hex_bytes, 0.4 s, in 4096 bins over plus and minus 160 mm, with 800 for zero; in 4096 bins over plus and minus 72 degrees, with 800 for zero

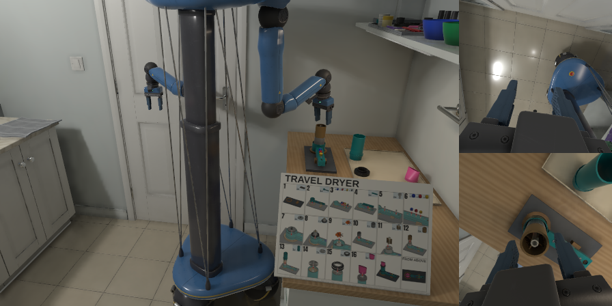R 469 538 1560, 14 98 11, 58 0 -81, 58. L -436 557 1845, 0 100 0, 99 0 -17, 56. Base. Camera 1547, 0 42 91, 100 0 0

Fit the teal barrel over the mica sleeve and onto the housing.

A01ADB80D7DA8A28A435E800800800800800800666800800800
